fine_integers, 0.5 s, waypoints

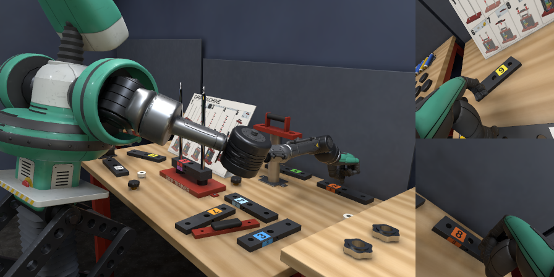R 713 -520 61, 31 -10 -94, 91 -25 33, 0, tips 21 44 80, 18 48 125, 6 44 74, -10 40 66, -22 39 60. L 462 323 75, 0 0 -100, -100 -1 0, 64, tips 15 -7 124, 24 -86 125, 6 -87 125, -10 -40 66, -21 -39 59. Base. Camera -421 -856 483, 75 61 -25, 63 -78 2
71252,-51959,6115,22668,17327,2708,0,2143,4446,8008,1765,4783,12459,625,4378,7437,-998,4005,6627,-2224,3901,6000,46162,32251,7507,-22292,22130,21,6428,1530,-723,12403,2394,-8649,12487,614,-8653,12527,-1000,-4011,6614,-2114,-3944,5920,0,0,0

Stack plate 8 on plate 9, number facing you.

73592,-51555,4430,22665,17323,2690,0,2188,4545,8076,1728,4754,12435,595,4348,7383,-973,3983,6658,-2192,3833,6045,46188,32283,7480,-22294,22131,25,6445,1547,-654,12399,2396,-8633,12486,617,-8648,12530,-1003,-4012,6595,-2086,-3947,5924,-3,-1,2
